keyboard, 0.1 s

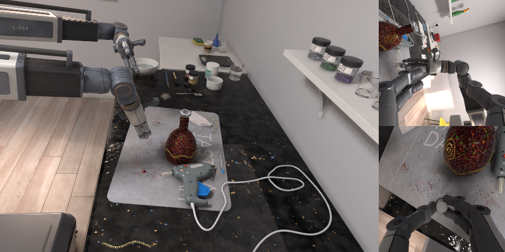R -96 569 780, 21 90 37, 47 24 -85, 6, tips 0 -15 145, 12 9 147, -12 8 146. L -163 393 940, 36 12 -92, -22 -95 -21, 61, tips 0 40 145, 12 -38 147, -12 -39 147. Camera 690, 6 56 82, 99 -11 0

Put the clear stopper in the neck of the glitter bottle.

R> a1 r7 s2 i4 j1 x6
